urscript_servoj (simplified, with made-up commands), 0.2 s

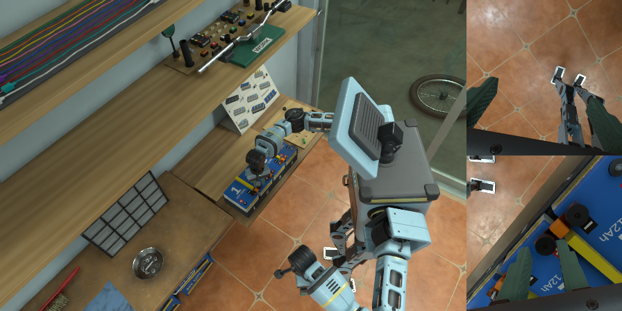R joints 89 21 -80 82 82 -95 130, 500 -89 137, 0 1 -100, 94 35 0, 30. L joints 115 81 -94 126 100 -99 -126, 313 381 229, 0 0 -100, 15 -99 0, 104. Torso joints 519. Base. Camera 357 728 1474, 17 -59 -79, -98 -10 -14
right: servoj([1.5501, 0.3591, -1.4004, 1.4308, 1.4244, -1.6656, 2.2701])
right: rq_move(185)
left: servoj([2.0082, 1.4181, -1.6467, 2.2017, 1.7496, -1.7315, -2.1908])
left: rq_move(14)
set_torso([0.519])
set_base([0.000, 0.000, 0.0000])

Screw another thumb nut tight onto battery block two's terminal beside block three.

right: servoj([1.5872, 0.4437, -1.3994, 1.5196, 1.4700, -1.6851, 2.1739])
right: rq_move(171)
left: servoj([2.0124, 1.4174, -1.6435, 2.2056, 1.7520, -1.7341, -2.1860])
set_base([0.000, 0.000, -0.0002])
